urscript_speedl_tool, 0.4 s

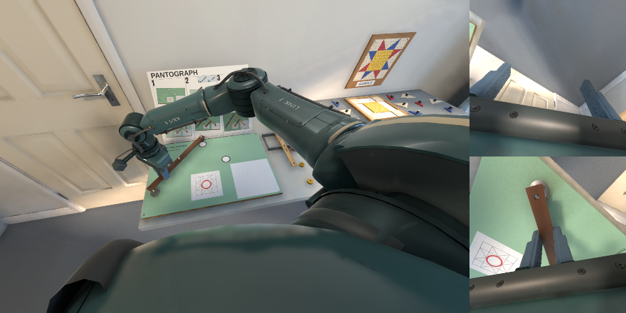R -253 475 332, 1 100 0, -87 1 49, 19. L -531 203 24, 0 100 0, -82 0 -57, 110. Base. Head -35 49. Camera 532, 0 75 66, 100 0 0

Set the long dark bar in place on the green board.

speedl(in_tool([0.001, 0.003, 0.009, 0.00, 0.00, 0.00]), a=5) # right
rq_move(255) # right
speedl(in_tool([0.000, 0.000, 0.000, 0.00, 0.00, 0.00]), a=5) # left
rq_move(0) # left
set_base([0.000, 0.000, 0.000])
set_head([0.00, 0.00])
